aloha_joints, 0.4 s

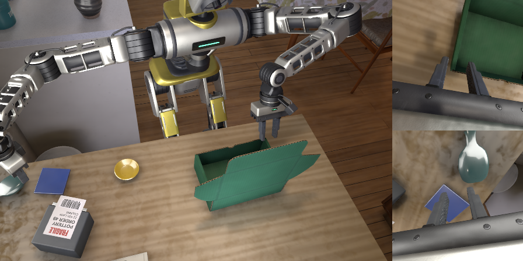R joints 127 99 -116 72 -98 97 -148, 286 -664 79, 3 -1 -100, -85 -53 -2, 34. L joints 122 32 -115 121 -93 68 -96, 425 92 123, 38 -2 -93, -6 -100 0, 34. Torso joints 296. Base. Camera 882 -389 952, -53 26 -81, 36 93 6
[2.125, 0.558, -2.001, 2.104, -1.621, 1.183, -1.669, 0.31, 2.220, 1.727, -2.017, 1.262, -1.717, 1.700, -2.583, 0.31, 0.296, 0.000, 0.000, 0.000]

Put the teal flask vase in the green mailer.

[2.125, 0.557, -2.002, 2.104, -1.621, 1.184, -1.669, 0.31, 2.173, 1.646, -2.033, 1.004, -1.677, 1.662, -2.687, 0.31, 0.296, 0.000, 0.000, 0.000]
